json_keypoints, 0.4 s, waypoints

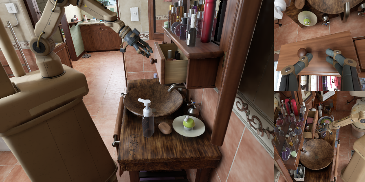R 383 -361 346, 32 -67 -67, 90 43 0, 28, tips 0 -22 122, 10 20 123, -10 21 123. Camera -150 -852 564, 58 64 -49, 71 -70 -7
{"arm": {"points": [345.0, -280.5, 426.8, 361.4, -371.1, 346.3, 404.4, -350.8, 346.2], "thumb": [0.0, -21.5, 122.1], "index": [9.7, 20.1, 123.1], "middle": [-9.7, 20.8, 123.4]}}

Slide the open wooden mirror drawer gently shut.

{"arm": {"points": [362.8, -297.9, 426.2, 379.5, -388.5, 345.7, 422.0, -368.3, 345.6], "thumb": [0.0, -21.3, 122.3], "index": [9.7, 20.8, 123.4], "middle": [-9.7, 21.1, 123.4]}}
